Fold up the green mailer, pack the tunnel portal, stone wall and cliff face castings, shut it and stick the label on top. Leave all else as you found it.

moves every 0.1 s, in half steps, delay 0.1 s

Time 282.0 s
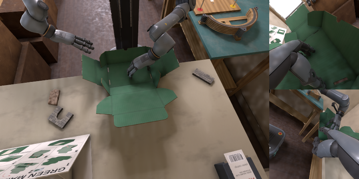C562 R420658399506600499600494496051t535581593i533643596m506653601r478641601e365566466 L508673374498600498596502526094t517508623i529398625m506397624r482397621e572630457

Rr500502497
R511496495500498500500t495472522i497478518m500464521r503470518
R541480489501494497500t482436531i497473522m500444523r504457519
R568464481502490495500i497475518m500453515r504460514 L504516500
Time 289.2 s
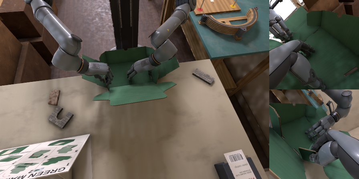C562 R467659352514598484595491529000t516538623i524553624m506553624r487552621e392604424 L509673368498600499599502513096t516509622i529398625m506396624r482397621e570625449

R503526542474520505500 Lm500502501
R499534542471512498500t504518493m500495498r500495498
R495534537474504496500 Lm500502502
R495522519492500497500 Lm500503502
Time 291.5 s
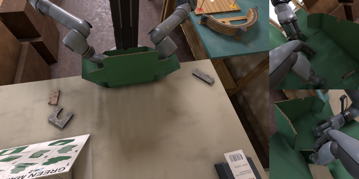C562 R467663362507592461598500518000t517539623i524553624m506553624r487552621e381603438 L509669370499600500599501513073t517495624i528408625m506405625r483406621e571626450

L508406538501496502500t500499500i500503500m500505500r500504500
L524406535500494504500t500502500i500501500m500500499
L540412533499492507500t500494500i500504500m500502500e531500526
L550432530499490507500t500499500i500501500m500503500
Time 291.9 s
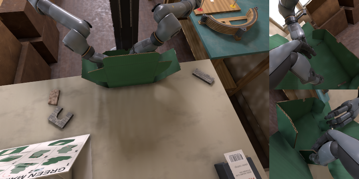C562 R467663362507592461598500518000t517539623i524553624m506553624r487551621e381603438 L510648378498600499599502516065t517494624i527413625m506411625r484413621e578625454

L557464525501492506500t500497500i500503500m500502500
L568488520501492506500t500502500i500499500m500502500
L581500519501492506500
L595506522499492507500i500498500
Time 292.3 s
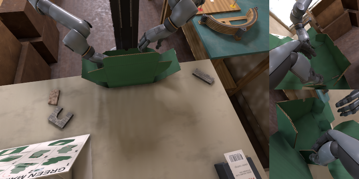C562 R467663362507592461598500518000t517539623i524553624m506553624r487551621e381603438 L525638385492600497597508523061t517492624i527415625m506413625r484413621e588626466

L604506522499492507500
L605506522500494504500
L604508522500494504500
L598510520500492504500
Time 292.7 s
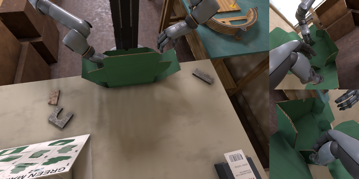C562 R467663362507592461598500518000t517539623i524553624m506553624r487551621e381603438 L545639389488599496595513528062t517493624i527414625m506414625r484413621e594625476

L586510517500492504500e511500541
L574520514499492507500
L562552512499492507500
Rr500495498 L553580512500492504500
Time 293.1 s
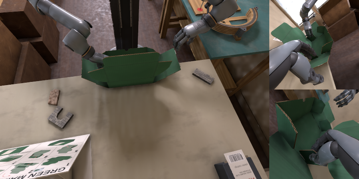C562 R467663362507592461598500518000t517539623i524553624m506553624r487551621e381603438 L564642393483598494593518533062t517493624i527414625m506414625r484413621e596625486

L541588508500492504500
L528574505499494503500
L512542503
L503512501500498500500
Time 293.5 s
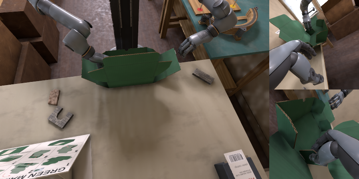C562 R467663362507592461598500518000t517539623i524553624m506553624r487551621e381603438 L573659395480598492590522538062t517493624i527414625m506414625r484413621e594628492

hold
hold
hold
hold
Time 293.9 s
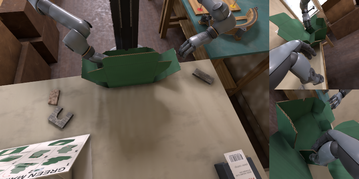C562 R467663362507592461598500518000t517539623i524553624m506553624r487551621e381603438 L574660395480598492589522539062t517493624i527414625m506414625r484413621e594628493

L497498499
L496498500
hold
hold
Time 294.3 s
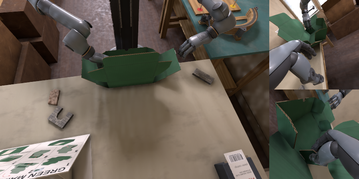C562 R467663362507592461598500518000t517539623i524553624m506553624r487551621e381603438 L573660395480598492590522539062t517493624i527414625m506414625r484413621e594628493

L497502497500502500500
L485510487498504501500
L475516478498506501500
L471506480500504496500
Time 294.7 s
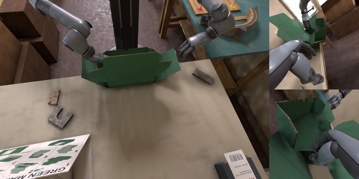C562 R467663362507592461598500518000t517539623i524553624m506553624r487551621e381603438 L572661394479597491590522537062t517493624i527414625m506414625r484413621e593628492

L475488487504502489500
L475472493508500479500
L474464496511500471500
L474464496511500471500
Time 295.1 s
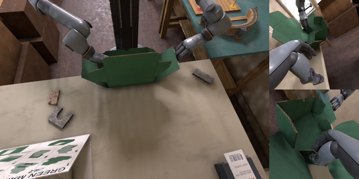C562 R467663362507592461598500518000t517539623i524553624m506553624r487551621e381603438 L567659392487599495592514536062t517493624i527414625m506414625r484413621e594627487

L473466494512500473500
L468466492511500475500
L466462491508502479500m500499500
L459456492507504482500
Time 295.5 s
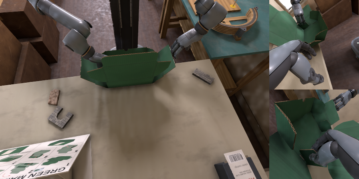C562 R467663362507592461598500518000t517539623i524554624m506552624r487550621e381603438 L562651391508600503593492537062t517493624i527414625m506414625r484413621e597623480

L456450489506504484500
L452448486505506487500
L450452485505506487500
L448462486506508484500
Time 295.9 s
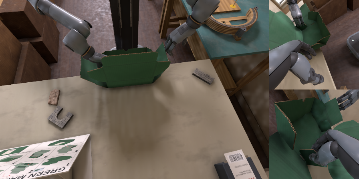C562 R467663362507592461598500518000t517539623i524554624m506552624r487550621e381603438 L551639389522597507592477532062t517493624i527414625m506414625r484413621e595618465

L447474484506508484500e490464437
L444486477506508484500e485462435
L443494470505510482500e479460433
L444506472503510488500e479464442
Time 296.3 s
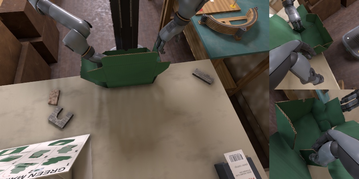C562 R467663362507592461598500518000t517539623i524554624m506552624r487550621e381603438 L541634385533594510590466527062t517493624i527414625m506414625r484413621e593612454

R498508501500500500500 L448514475502510495500
R499510503496500500500 L452524480499510503500
R499512507490502498500 L455532482498508510500
R498516510488502497500 L463538486496508521500m500499499
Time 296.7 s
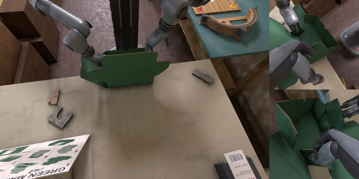C562 R467664362507591460598500518000t517539623i524554624m506552624r487550620e381603438 L530636380539592509590460519062t517493624i527414625m506414625r484413621e587608444

R497516508486500497500 L470542487494508531500m500498499
R499514507488500499500 L478544490493506538500
R499512507491500500500 L484542494492504536500m500496500
L490532498494500527500
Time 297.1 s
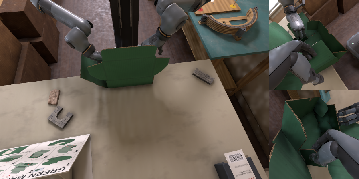C562 R467665363508586450598500517000t517539623i524554624m506552624r487550621e379604443 L523645377519598503597481515061t517493624i527416625m506414624r484413621e585614448

L495520498497500514500i500496500m500499501
R499510503502500499500 L497512497501500506500i501494500m500499501
Li501492500
Li501491500
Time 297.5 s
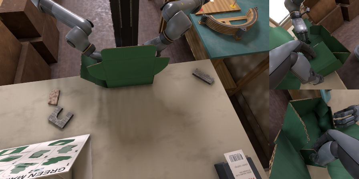C562 R467665364509585448598501517000t517539623i524554624m506552624r487550621e378604444 L521649377504600501599496514059t517493624i527419624m506415624r484413621e586618452

Li501490500m500497501
R499510503t504514495i499493497m500498499r500497499 Li501489500
Rt501505499i500497500m500499500r500499500 Li501488500m500496502
Rt500499500i500501500m500501500r500501500 Li501487500
Rt500499500i500501500m500501500r500502500 Li501486500
Rt501499500i500502500m500502500 Lm500496501
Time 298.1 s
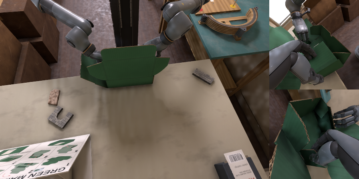C562 R467665364509585448598501517000t517537624i524555625m506553625r487550621e378605444 L521649377504600500599496514061t517493624i527417625m506414625r484413621e586618452

Rt501499500i500502500m500503500r500503500 Li501489499
Rt501495500i501506500m500508500r499507500
Rt500488499i501511500m500513500r499514500 Li501492499m500500501
Rt500484499i501516500m500513500r498517500 Lm500501500
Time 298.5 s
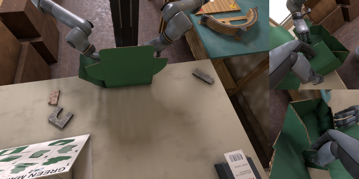C562 R467666364509585448599501517007t517534624i524558624m506557624r487554621e378605444 L521649377504600500599496514065t517493624i527411625m506411625r484413621e585618452

Ri501513500m500514500r499512500 Li501495499
Rr499510500 Lm500502499
Li500498499
Li500499500
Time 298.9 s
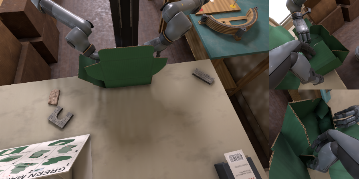C562 R467666364509585448598500517038t517519623i526574624m506573624r485571621e378605444 L520649377504600501599496514066t517493624i528409624m506412625r484413621e585619452

Li500501500
R500500500r500501500 Li500502501
R498494505 Li500503501
R497484512 Li500503501
